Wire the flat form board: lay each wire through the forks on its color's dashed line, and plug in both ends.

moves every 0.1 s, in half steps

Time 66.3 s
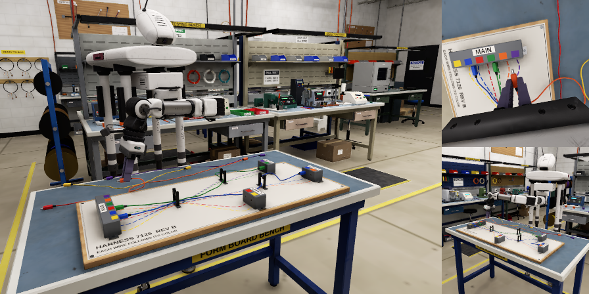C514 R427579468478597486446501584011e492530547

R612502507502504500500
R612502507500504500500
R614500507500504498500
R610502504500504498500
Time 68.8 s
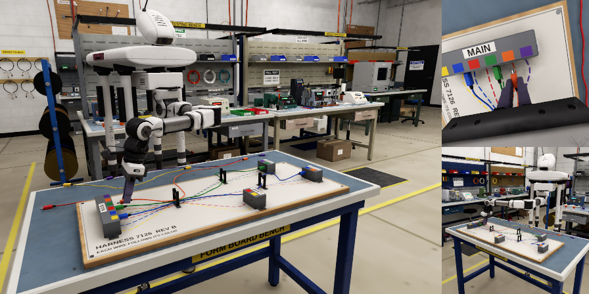C514 R425594461477597487452500588011e488539543

R479504489
R483502492
R487500492
R485500492
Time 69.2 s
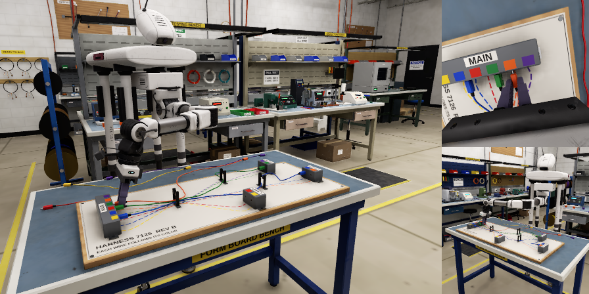C514 R422595459478597488452500587011e485539541

R483500490
R483502490
R485502492
R489502494498498502500
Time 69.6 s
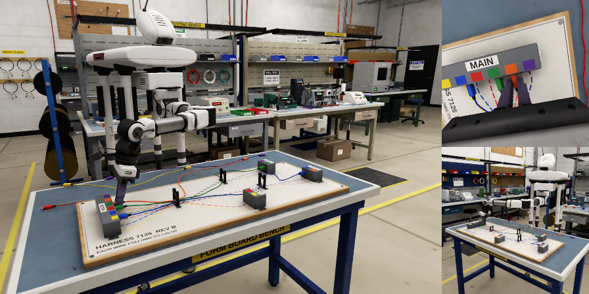C514 R420595458478597488452500588011e483539540

hold
hold
R496500497
R502500502
R504500503e509508505
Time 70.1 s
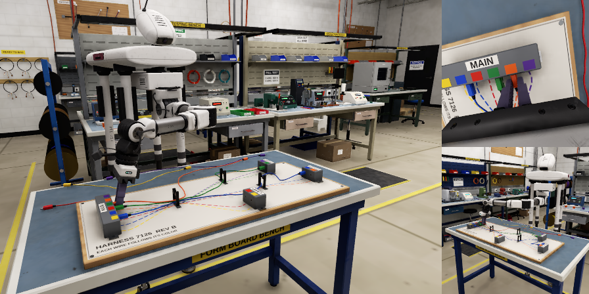C514 R420595458478597487451500587011e484539540

Re504508503
hold
hold
R502500502500500500510
hold
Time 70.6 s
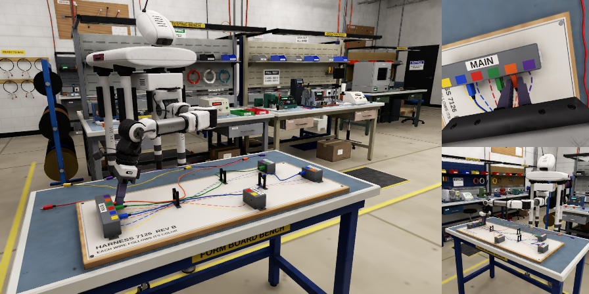C514 R420595458477596487451500587011e484540541

hold
hold
R500496500
R500472500
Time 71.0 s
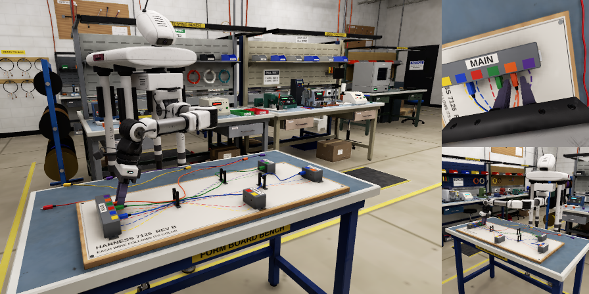C514 R421594459477597487451500587021e484540541

R500444502
R507418509502500498500
R516408520
R536428545503498494500
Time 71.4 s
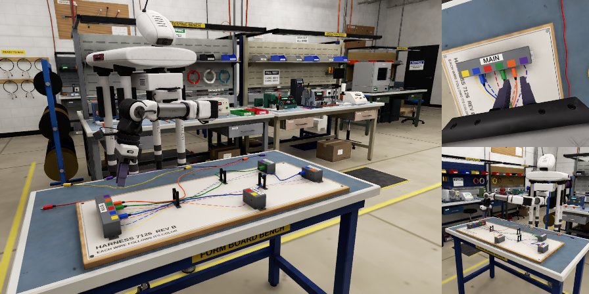C514 R423577462478597488451500587021e485532542

R555456572505498493500
R567482587507496491500
R571496592507496491500
R570504594507496491500
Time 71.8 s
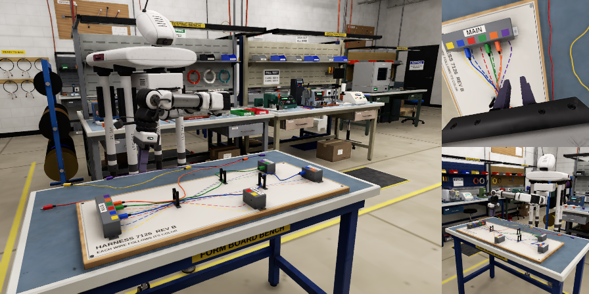C514 R436574480485598491449500586021e498526554

R570504594507498491500
R570504594507498491500e555498574
R571502592507496491500
R571502592509496491500
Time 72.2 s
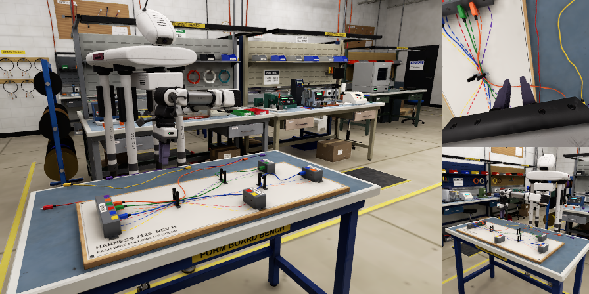C514 R451574499492600495447500584021e510525570

R570504594509496491500
R570504594507496491500
R570502594507496491500
R573502592507496491500
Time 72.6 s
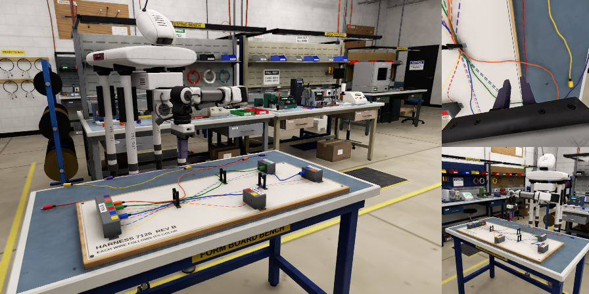C514 R465574519498600500444499583021e518523589

R571502592508496489500
R571502592508496489500
R570500594509498491500
R570500594509498491500
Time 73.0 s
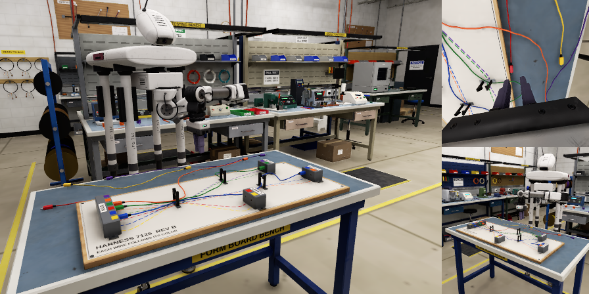C514 R478575536504600504442499582021e521521611

R571502592507496491500
R571502590507496491500e486480609
R571500592507496491500e474466609
R568500594508496489500
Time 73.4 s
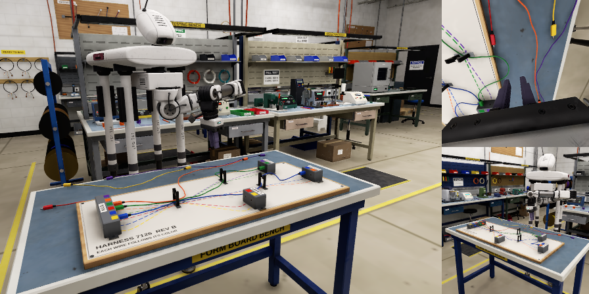C514 R494575558511599510440499580021e519518634

R569500592508496489500
R571500590507496491500
R571500592507496491500
R571500592507496491500
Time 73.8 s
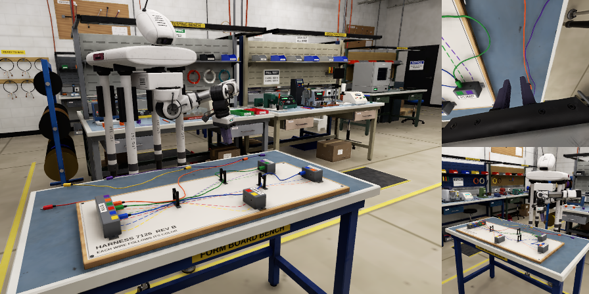C514 R509575578518597515438499578021e511517656

R569500592508496489500
R569502592508496489500e435468580
R569508592507498491500e434468570
R564528583507498491500
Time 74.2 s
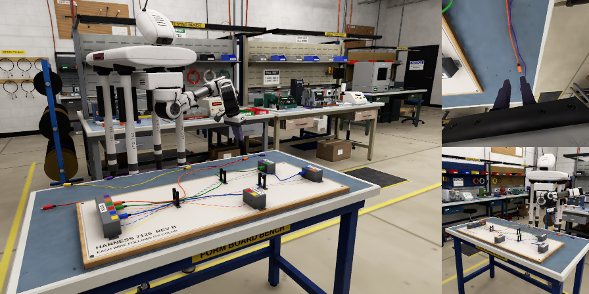C514 R523576597524595520436500577021e498514673

R554554568505498493500
R533578543503498494500
R514588518
R502578502
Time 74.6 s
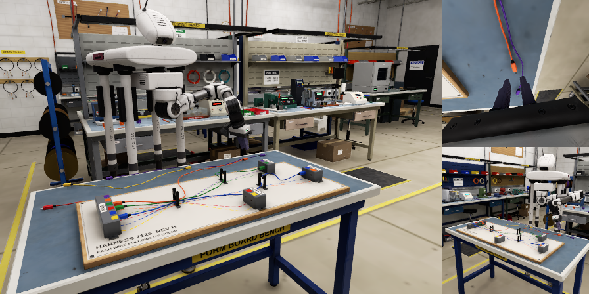C514 R529592605526594522435500576021e494520679

R498558498
R498530498
hold
hold
hold
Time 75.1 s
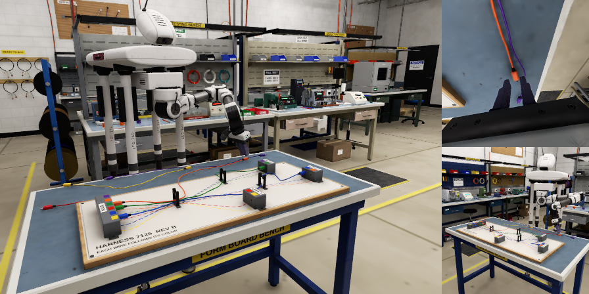C514 R529598605526594522435500576021e496524678

R500500500
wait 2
R500512500
R500526500
R500530500
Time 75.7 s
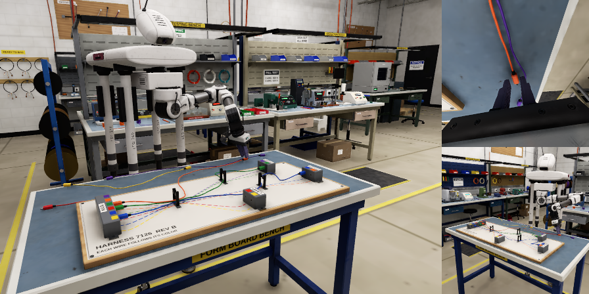C514 R529601605526594522435500576021e496525678

R500524500
R498514502
hold
R500502500
hold
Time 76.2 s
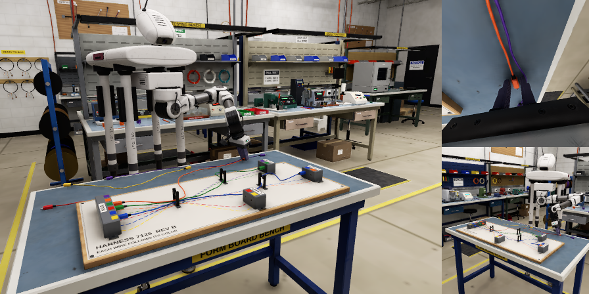C514 R529603605526594522435500576020e497527678

R500502500500500500479
hold
hold
hold
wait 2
